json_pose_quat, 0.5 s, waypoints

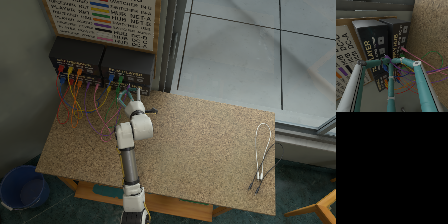R 809 -147 294, 78 35 -51, -62 47 -62, 6, tips 0 -13 200, 7 2 199, -7 2 199. Base. Camera 179 -307 1419, 45 -3 -89, 11 -99 8
{"arm": {"position": [0.809, -0.147, 0.294], "rotation": [0.483, -0.504, 0.709, -0.096], "gripper": 0.006, "thumb": [0.000, -0.013, 0.200], "index": [0.007, 0.002, 0.199], "middle": [-0.007, 0.002, 0.199]}, "base": [0.000, 0.000, 0.000]}

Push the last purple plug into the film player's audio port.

{"arm": {"position": [0.830, -0.149, 0.296], "rotation": [0.470, -0.512, 0.714, -0.081], "gripper": 0.002, "thumb": [0.000, -0.013, 0.199], "index": [-0.005, 0.000, 0.195], "middle": [0.005, 0.000, 0.195]}}
